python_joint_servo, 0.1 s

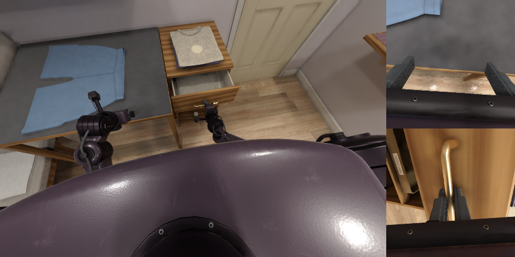R joints 6 26 -53 74 36 -13 -51, 558 -184 53, 92 0 -38, 38 0 92, 10. L joints -21 -1 6 133 -14 -72 10, 456 234 255, 64 0 -77, 0 -100 0, 110. Torso joints 731. Base. Camera 112 -13 775, 38 -8 -92, -20 -98 0
right.servo_j([0.101, 0.456, -0.920, 1.294, 0.633, -0.218, -0.884])
right.gripper.move(0.010)
left.servo_j([-0.372, -0.024, 0.101, 2.324, -0.249, -1.248, 0.169])
left.gripper.move(0.110)
torso.move(0.731)
base.move(0.000, 0.000, 0.000)

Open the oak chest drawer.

right.servo_j([0.049, 0.486, -0.931, 1.357, 0.674, -0.216, -0.901])
right.gripper.move(0.000)
left.servo_j([-0.374, -0.025, 0.102, 2.325, -0.250, -1.246, 0.169])
